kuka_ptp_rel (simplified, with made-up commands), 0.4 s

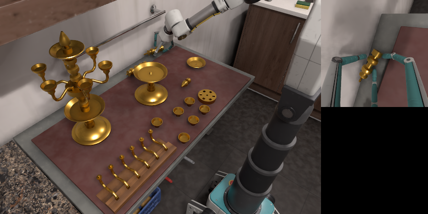R joints 77 17 -123 59 57 -41 -98, 816 -176 21, 51 -12 -85, -84 14 -52, 57, tips 0 -35 199, 30 17 200, -30 17 199. Torso joints 537. Base. Camera -80 708 791, 50 -50 -70, -71 -71 1

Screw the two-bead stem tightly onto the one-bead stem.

GRIP(33.1)
SET_thumb({thumb_x 0.0, thumb_y 0.6, thumb_z 0.2})
SET_index({index_x -12.2, index_y -7.1, index_z 0.1})
SET_middle({middle_x 10.3, middle_y -6.1, middle_z -0.2})
